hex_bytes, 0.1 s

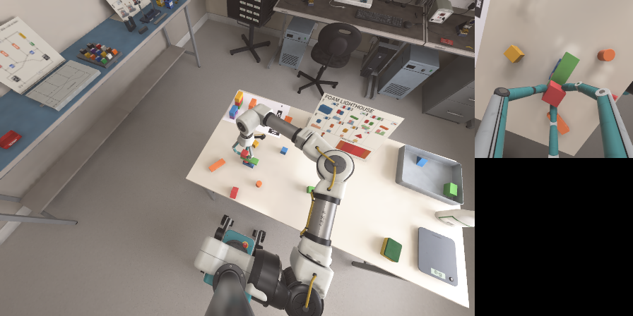R 39 866 424, 0 100 0, -46 0 -89, 35, tips 0 -22 199, 21 12 199, -23 12 199. Camera 989, 0 91 42, 100 0 0

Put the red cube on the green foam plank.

801800820800800800E27800800800800800800800800800
